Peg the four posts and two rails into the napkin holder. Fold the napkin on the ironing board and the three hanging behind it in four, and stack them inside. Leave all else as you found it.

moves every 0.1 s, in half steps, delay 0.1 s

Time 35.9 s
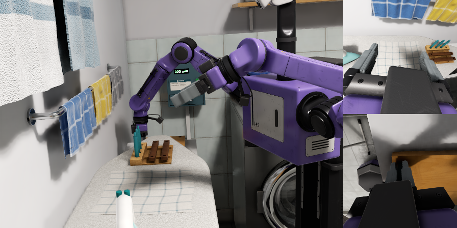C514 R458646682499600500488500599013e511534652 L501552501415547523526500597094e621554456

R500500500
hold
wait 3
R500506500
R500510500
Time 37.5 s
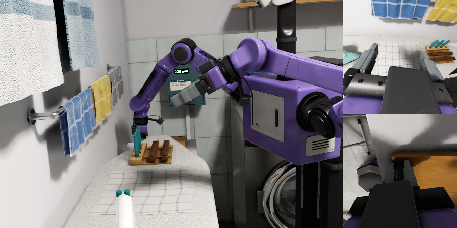C514 R458647682499600500488500599035e511535652 L502552501415547523526500597094e621554456

hold
R500500500
R500498500
R500474500
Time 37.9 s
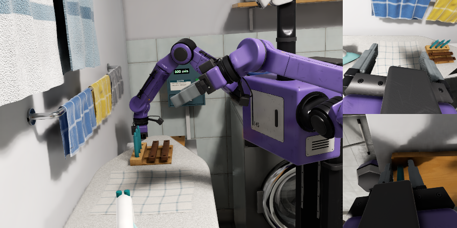C514 R458648682499600500488500599036e510535652 L501552501415547523526500597094e621554456

R500438500
R501404498
R503390499
R503410499
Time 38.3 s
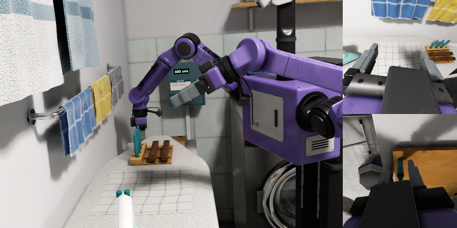C514 R458635682499600500488500599036e514529651 L501552501415547523526500597094e621554456

R500450500
hold
R499502502
hold
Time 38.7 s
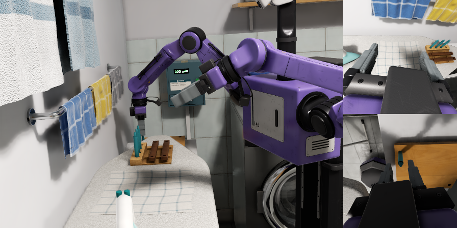C514 R458626682499600500488500599036e519524649 L501552501415547523526500597094e621554456

hold
hold
R509468493e519484483
R516436484e537466473
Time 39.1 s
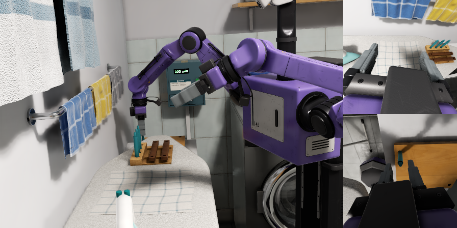C514 R458626682499600500488500599036e519524649 L502552501415547523526500597094e621554456

R523408476
R527406471
R523416453500494500500
R515428431499488497500
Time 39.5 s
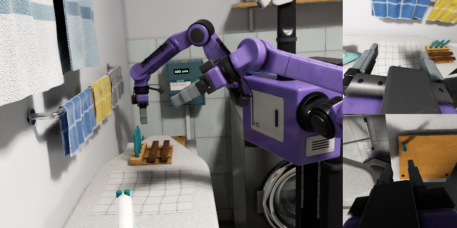C514 R462612678499600500488500599036e528517644 L502552501415547523526500597094e621554456

R511434415499482497500
R509438408501480498500
R507452401500478500500
R502468391500476500500
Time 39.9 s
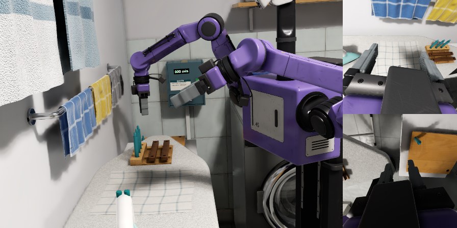C514 R464597663499600500477499597036e537512637 L501552501415547523526500597094e621554456

R500480386498474499500e524496455
R496484384498474499500
R498484385498472499500
R498484385498474499500
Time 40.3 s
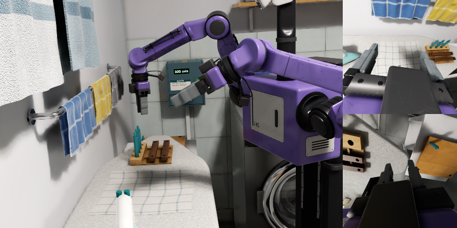C514 R464593642499600500462500592036e542511629 L501552501415547523526500597094e621554456

R498482385498474499500
R498484385498474499500
R498484385500474500500
R498486389500474500500
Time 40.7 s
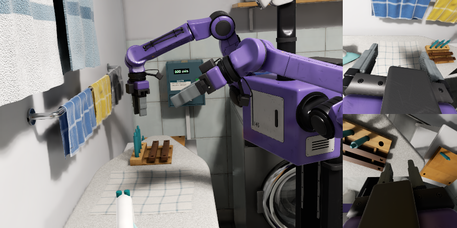C514 R464589621499600500447500585036e545511623 L501552501415547523526500597094e621554456

R496496401500478500500e497512467
R495510416498484499500e492514470
R496522427498488499500e487512476
R496528433498490499500e481508493
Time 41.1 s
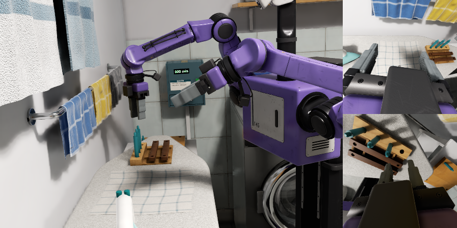C514 R464589603500600500436500577036e544513616 L502552501415547523526500597094e621554456

R497542454e481508500
R499558478
R499570496
R499574502
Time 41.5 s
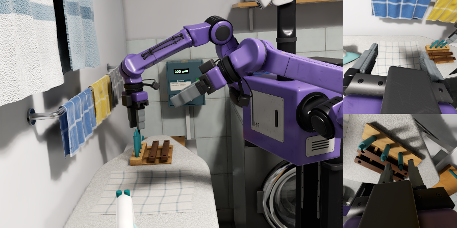C514 R463597595500600500433500575036e541515615 L501552501415547523526500597094e621554456

R499574502
R502570501e475508506
R502548501e481504512
R502524501
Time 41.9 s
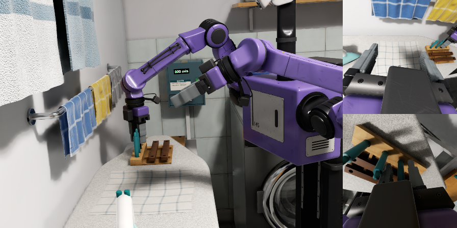C514 R463610595500600500433500575036e536517614 L501552501415547523526500597094e621554456

hold
hold
hold
R497502501500500500464
